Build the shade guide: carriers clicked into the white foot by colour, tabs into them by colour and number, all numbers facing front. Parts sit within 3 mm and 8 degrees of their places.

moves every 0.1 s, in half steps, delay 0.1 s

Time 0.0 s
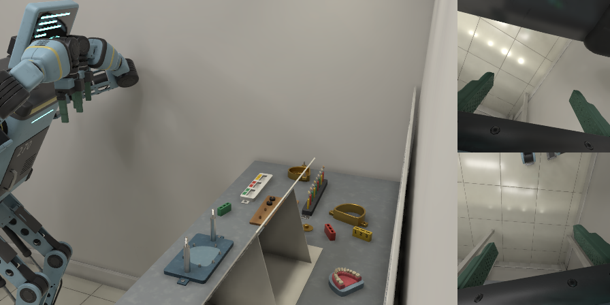C520 R371605610500600501505499600110e356568536 L359610671500600500506500600110e387591733

hold
R500496500 L500502500
R500488500e497488500 Le500498503
R497478500e494476500 L500502500e497494506
R499470501e492466500 Le497490509
R500468500e492464500 Le496490510
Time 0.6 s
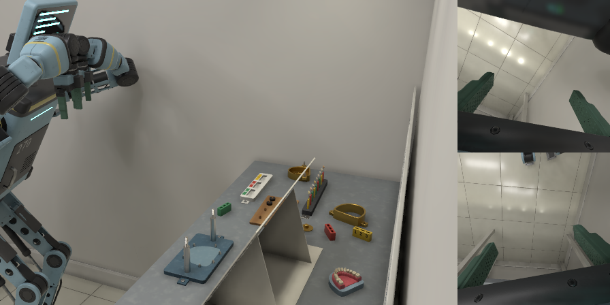C520 R371602610500600501505499600110e355566536 L359610671500600500506500600110e387590734

R500466500e492464500 Le493488510
R500470500e494468500 Le493488510
R500478500e494474500 L500500500e493490507
R503488500e497484500 L500498500
R503500500
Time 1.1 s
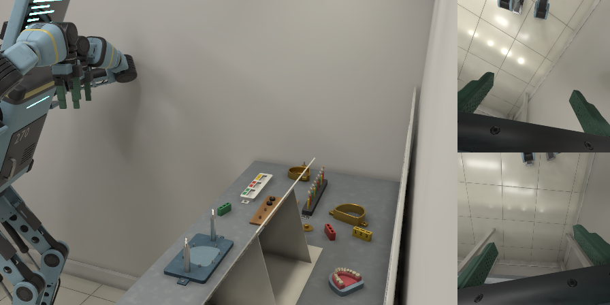C520 R371594610500600501505500600110e353556536 L359610671500600500507500600110e385587736

hold
hold
hold
B501500499
B507499493
B516496484
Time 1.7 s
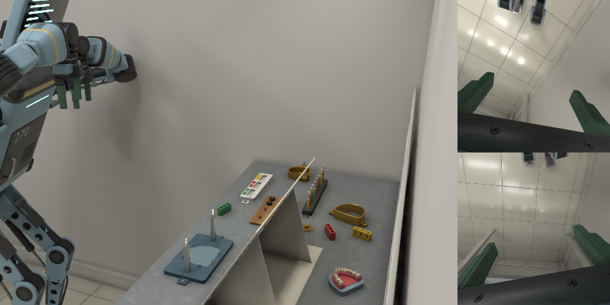C520 R371594610500600501505499600110e353556536 L359610671500600500507500600110e385587736

B527493473
B536491463
B545489455
B552487448
B558484441
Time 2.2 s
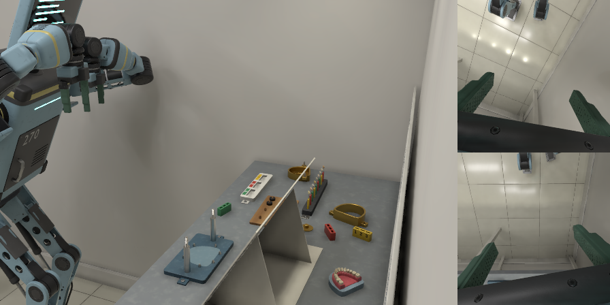C520 R382594596500600500516500599110e356556525 L376610658500600500518500598110e410587720

B562483436
B564482434
R500500497 B565482433
B565482433
B563482435
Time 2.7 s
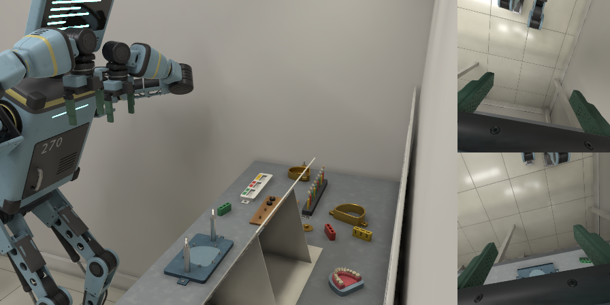C520 R401594559500600501541499591110e356556494 L412610620500600500543500590110e464587666

B559483439
B554485444
B548488451
B540490459
B531492468
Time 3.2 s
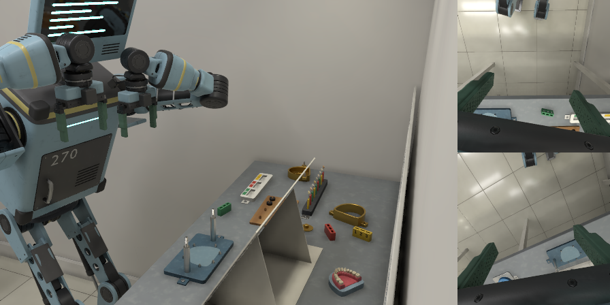C520 R408594525500600501560499580110e352556473 L432610583500600500561500579110e491587620

B521495478
B511498488
hold
hold
hold
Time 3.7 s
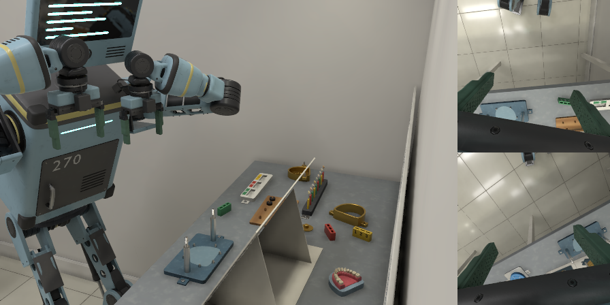C520 R408594516500600501564499577110e350556469 L435610573500600500565500576110e495587610

hold
hold
L501500499
hold
hold
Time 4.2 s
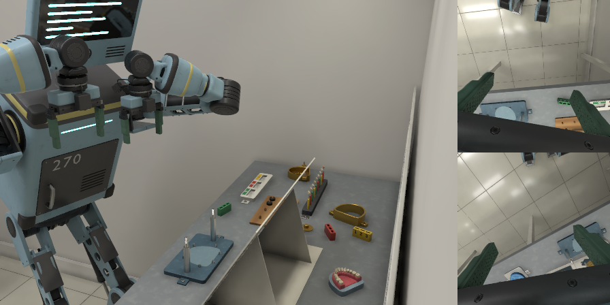C520 R408594517500600501564499577110e350556469 L435610573500600500565500576110e495587610

hold
L511510500500492500460e503492520
L526520502500480500460e512488548
L548538505500464500460e514482577
L565554507500450500460e516486599
L578562508499440499460e515508597
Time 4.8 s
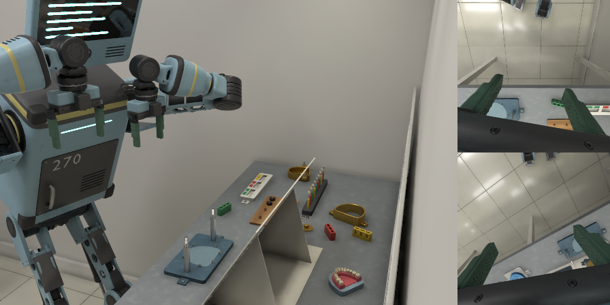C520 R408594517500600501564499577110e350556469 L441614573500600501553500585079e497585619

L584566508499436499470e512534583
L585568507500434500500e507542573
L585570507500434500500
L584570508500434500500
L582568507499436499500
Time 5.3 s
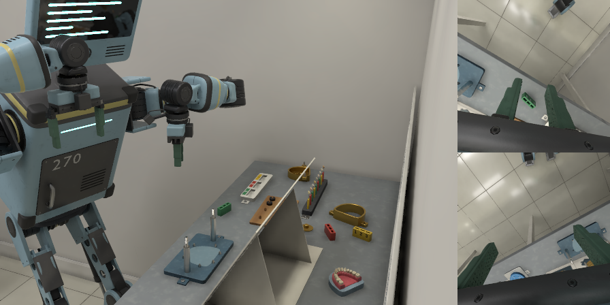C520 R408594517500600501564499577110e350556469 L465634575499600500491500600034e500594645

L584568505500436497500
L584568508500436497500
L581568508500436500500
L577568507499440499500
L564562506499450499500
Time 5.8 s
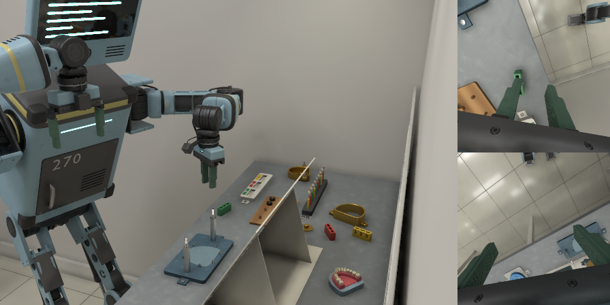C520 R408594517500600501564499577110e350556469 L487653577499600500436499576034e498603654

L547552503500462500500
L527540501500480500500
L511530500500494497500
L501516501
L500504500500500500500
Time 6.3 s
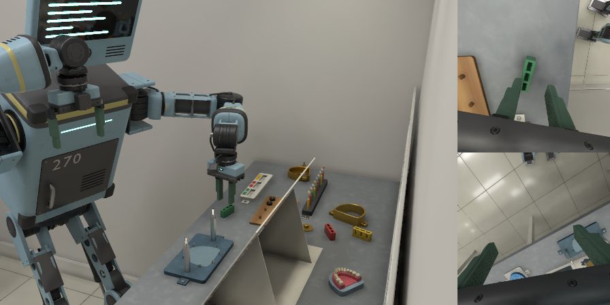C520 R408594517500600501564499577110e350556469 L496664578500600500420500559034e498607655

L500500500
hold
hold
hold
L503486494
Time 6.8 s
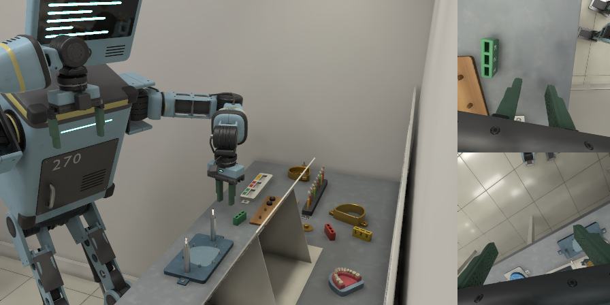C520 R408594517500600501564499577110e350556469 L496665578500600500420500559034e498607655

L510474484500498500500
L527474460500496500500
L544484440500494500500
L547500437
L538514448500496500500
